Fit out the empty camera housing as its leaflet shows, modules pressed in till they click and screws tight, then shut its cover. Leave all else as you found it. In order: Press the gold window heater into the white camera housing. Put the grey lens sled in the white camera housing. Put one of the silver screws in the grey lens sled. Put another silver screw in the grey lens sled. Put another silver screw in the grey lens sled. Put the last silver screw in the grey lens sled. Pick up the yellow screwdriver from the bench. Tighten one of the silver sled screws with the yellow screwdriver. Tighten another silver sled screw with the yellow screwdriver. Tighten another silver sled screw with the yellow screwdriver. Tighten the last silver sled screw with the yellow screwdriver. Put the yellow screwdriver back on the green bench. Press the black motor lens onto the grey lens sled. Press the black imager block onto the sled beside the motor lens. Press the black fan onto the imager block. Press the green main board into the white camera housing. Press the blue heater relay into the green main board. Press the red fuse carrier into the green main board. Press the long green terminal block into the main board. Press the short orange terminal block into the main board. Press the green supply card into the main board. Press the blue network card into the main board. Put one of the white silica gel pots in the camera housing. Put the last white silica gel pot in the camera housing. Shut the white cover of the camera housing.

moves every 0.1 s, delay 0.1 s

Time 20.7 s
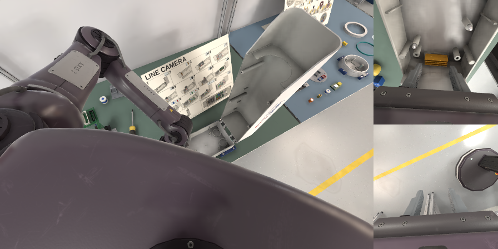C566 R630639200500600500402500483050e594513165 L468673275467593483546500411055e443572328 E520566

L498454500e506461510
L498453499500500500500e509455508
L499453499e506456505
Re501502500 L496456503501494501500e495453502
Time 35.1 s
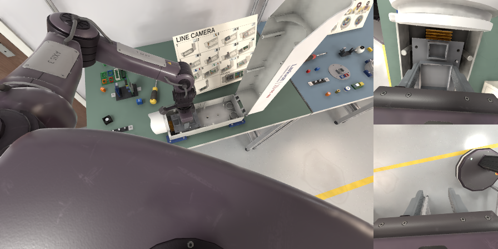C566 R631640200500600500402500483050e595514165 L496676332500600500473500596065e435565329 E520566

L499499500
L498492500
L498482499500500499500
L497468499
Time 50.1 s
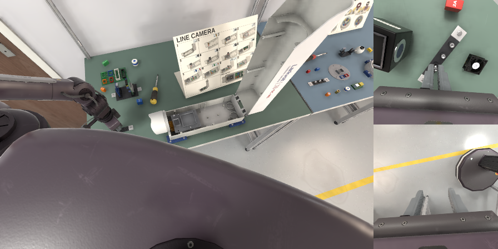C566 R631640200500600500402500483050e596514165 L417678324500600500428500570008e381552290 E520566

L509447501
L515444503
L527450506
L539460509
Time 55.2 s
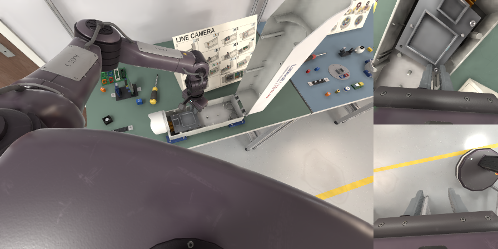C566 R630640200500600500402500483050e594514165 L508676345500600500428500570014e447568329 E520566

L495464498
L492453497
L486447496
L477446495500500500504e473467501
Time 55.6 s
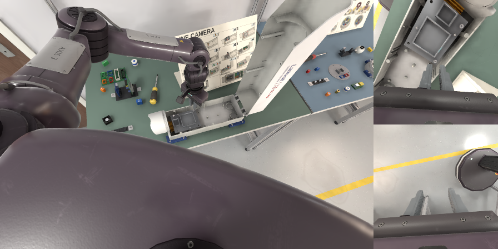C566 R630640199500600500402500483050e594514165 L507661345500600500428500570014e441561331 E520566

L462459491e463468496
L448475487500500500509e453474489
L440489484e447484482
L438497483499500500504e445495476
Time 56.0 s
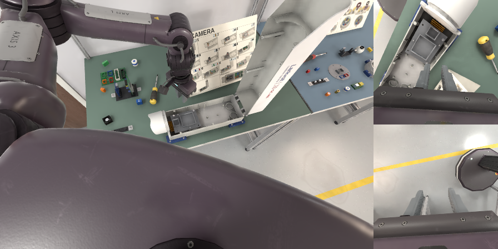C566 R630640200500600500402500483050e594514165 L491643342500600501428500570023e423548328 E520566

L438501484e447500470
L439500485e449500464
L439500484e452501457
L439500484e455502451
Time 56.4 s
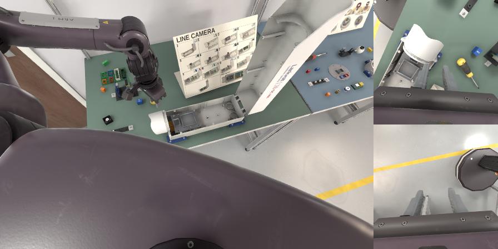C566 R631640200500600500402500483050e595514165 L465642335501600500428500570027e399547314 E520566

L439500484
L439501484
L439502484
L440505484
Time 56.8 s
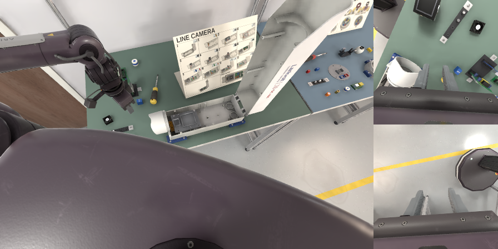C566 R631640200500600500402500483050e595514165 L438643328501600500428500570027e380548290 E520566

L449520487e488504456
L459536490e495503477
L472546493e500500498
L483547495e503498514
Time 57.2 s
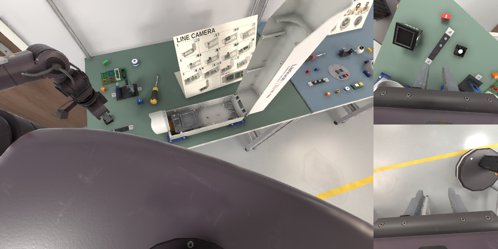C566 R631640200500600500402500483050e596514166 L415651323501600500428501570027e374550272 E520566

L491537498e504497520
L497525499e504498518
L500512499
hold
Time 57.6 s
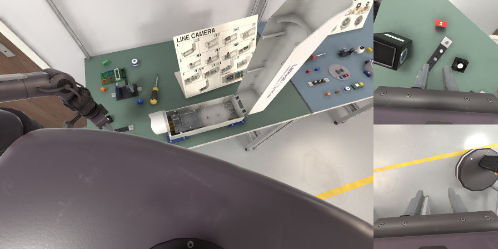C566 R631640200500600500402500483050e596514165 L410669322500600500428501570027e376549278 E520566

hold
hold
hold
L501500500
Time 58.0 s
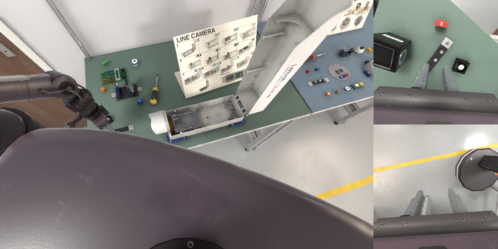C566 R631640200500600500402500483050e596514166 L410669322500600500428500570027e376549279 E520566

L502500500
hold
hold
hold
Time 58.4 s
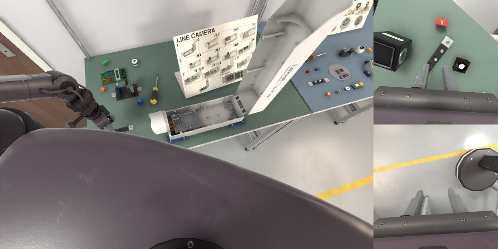C566 R631640200500600500402500483050e596514165 L411669322500600500428500570027e376549279 E520566

L499509499
L499519499
L499524499
L500524499
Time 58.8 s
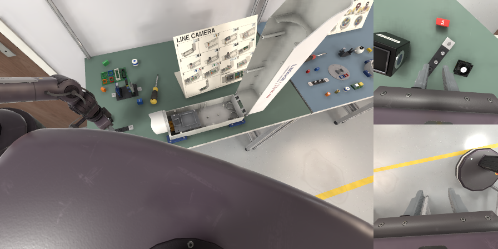C566 R631640200500600500402500483050e596514166 L411675322500600500428500570027e377550283 E520566

L500520499
L500514499500500500473
L500507498
hold
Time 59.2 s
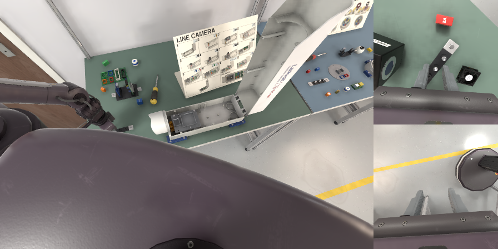C566 R631640200500600500402500483050e596514165 L411683322500600500428501570027e381552290 E520566

hold
hold
hold
hold
hold
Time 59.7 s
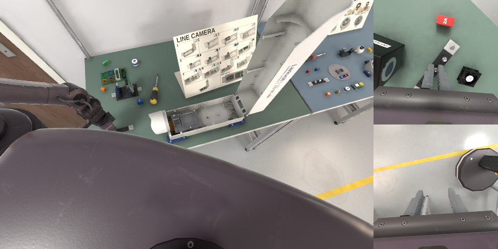C566 R631640200500600500402500483050e596514165 L411683322500600500428500570007e381552290 E520566

L500490499
L500478499
L502466499
L505456499500501500500
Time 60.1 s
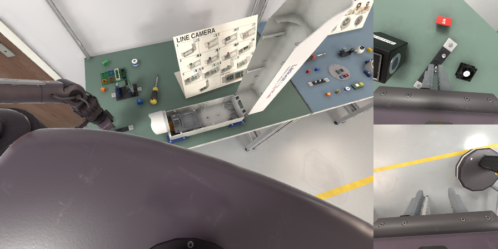C566 R631640200500600500402500483050e596514165 L411677321500600500428500570007e379551286 E520566

L509448500500502500500
L514445500500503500500
L525450500500506500500
L538459501499510500500
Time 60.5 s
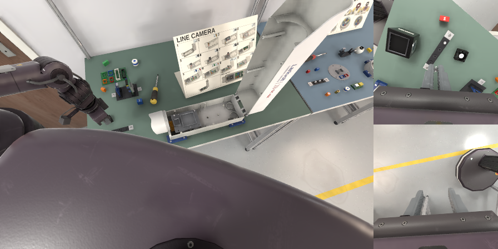C566 R631640200500600500402500483050e596514166 L416654322501600501431500572007e375547274 E520566

L549475503499514501500
L557490503499517501500
L561497503500519500500
L561499503500519499500
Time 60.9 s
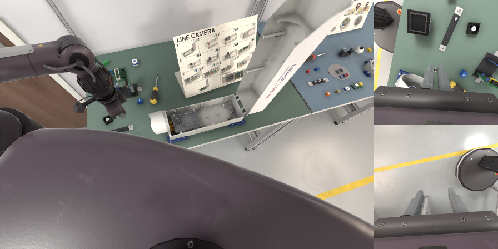C566 R631640200500600500402500483050e596514166 L439644323500600500449500586007e379548286 E520566

L559500502500518499500e538502556
L559500501500518500500e544503554
L559498502501519500500e549505548
L559499501500519499500e554503542
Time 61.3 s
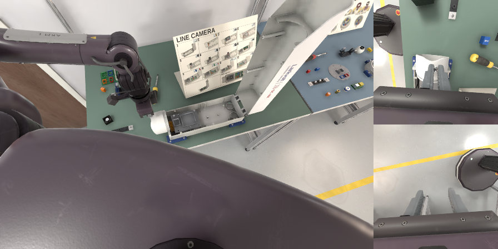C566 R631640200500600500402500483050e595514165 L466644324500600500476500597007e395550310 E520566

L559499502500518499500e558499536
L559500502500518500500e562492532
L559503502500518500500e564489526
L556508503500517499500e560499516
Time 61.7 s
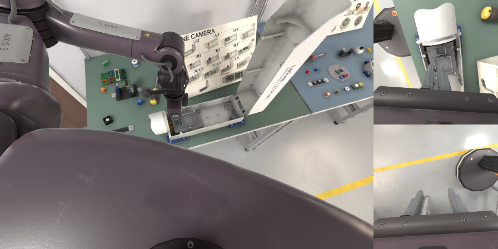C566 R631640200500600500402500483050e595514165 L493645325500600500505500600007e421549327 E520566

L545522502500513499500e550513508
L532540501501509499500
L520548500501505499500
L512545500501502499500
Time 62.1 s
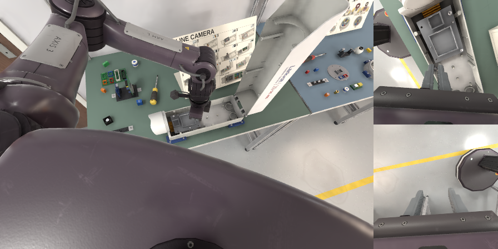C566 R630641200500600500402500483050e595514165 L511659326500600500523500597007e443555332 E520566

L505535500500501499500
L500524500
L498512500
L497503499501500500500
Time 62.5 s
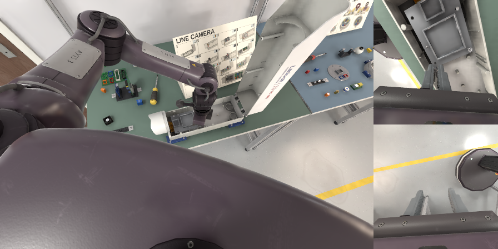C566 R630641200500600500402500483050e595514165 L514673326500600499524501597007e450564330 E520566

hold
hold
hold
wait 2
L497499500
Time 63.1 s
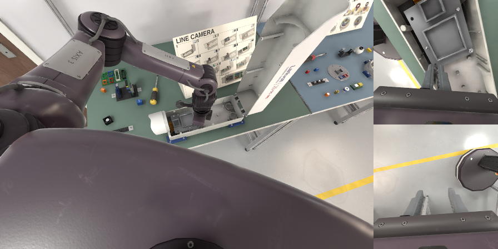C566 R630641200500600500402500483050e595514165 L514673326500600500524500597007e450565330 E520566

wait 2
L499500499
hold
L499500499
L500502499
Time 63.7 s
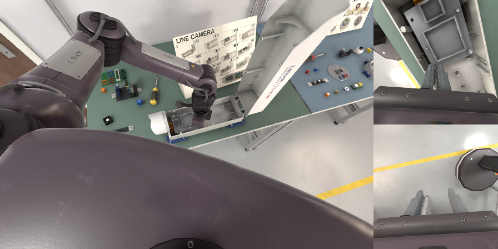C566 R630641200500600500402500483050e595514165 L513673326500600500524500597007e450565330 E520566

L500504499
L499504499
L498504499
L498505499
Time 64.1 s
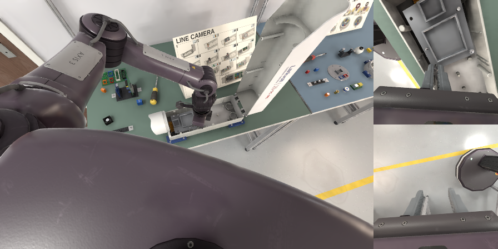C566 R630641200500600500402500483050e595514165 L514674326500600500524500597007e450566330 E520566

L499505499
L499504499
L499503500
hold
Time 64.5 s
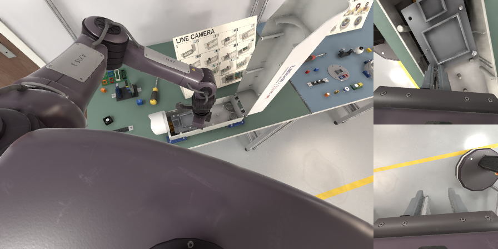C566 R630641200500600500402500483050e595514165 L513677326500600500524500597008e451567330 E520566

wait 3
L499500499500500500510
L499500499500500500506
hold
hold
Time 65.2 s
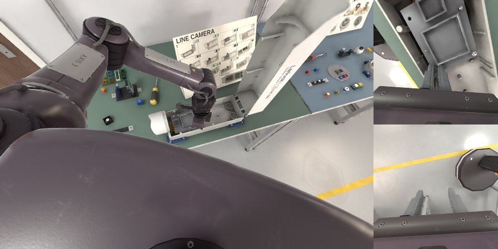C566 R630641200500600500402500483050e595514165 L513677326500600500524500597008e451567329 E520566

hold
hold
L499494500
L499485500
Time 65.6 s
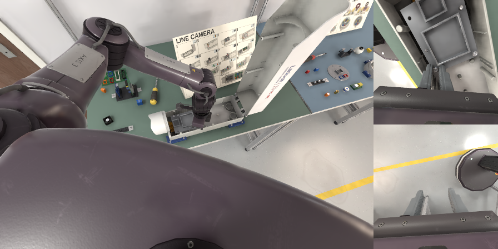C566 R630641200500600500402500483050e595514165 L513677326500600500524500597014e451567329 E520566

L497473499
L495461499
L490451499500499500500e484473505
L483446498e477468504
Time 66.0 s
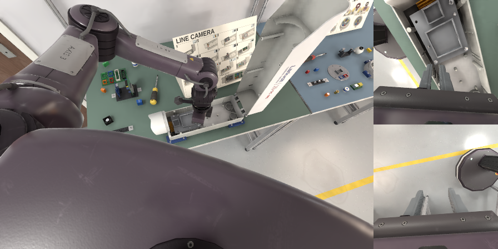C566 R630641200500600500402500483050e595514165 L512663326500600500524500597014e447562331 E520566

L472451498500497500503
L457465497500494500500
L446480496499493500508
L440492496499492500500
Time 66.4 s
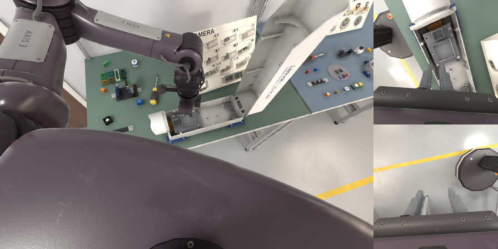C566 R630641200500600500402500483050e595514165 L498644325501600501518499598020e431550331 E520566

L438499496500491500503
L438500495500491501500e444496470
L438500494499492501503e448496463
L439500495500492500500e448499454
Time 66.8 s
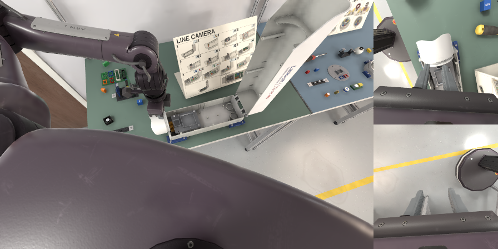C566 R631641200500600500402500483050e596515165 L471643324500600500505500600028e406548320 E520566

L439501496500491500500e451501448
L439500496500491500500e458500445
L438500495500491500500
L439500495500491500500
